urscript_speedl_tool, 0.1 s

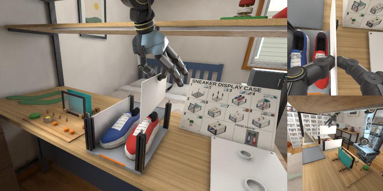R 57 99 555, 30 86 41, 89 -10 -45, 0, tips 0 -10 174, 30 100 175, 0 9 177, -30 95 176. Base. Camera 421, 2 31 95, 100 -6 0

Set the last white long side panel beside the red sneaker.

speedl(in_tool([-0.027, 0.024, 0.061, 0.00, 0.00, 0.00]), a=5)
rq_move(254)
set_thumb([0.000, 0.000, 0.000])
set_index([0.000, 0.000, 0.000])
set_middle([0.000, 0.000, 0.000])
set_ring([0.000, 0.000, 0.000])
set_base([0.000, 0.000, 0.00])
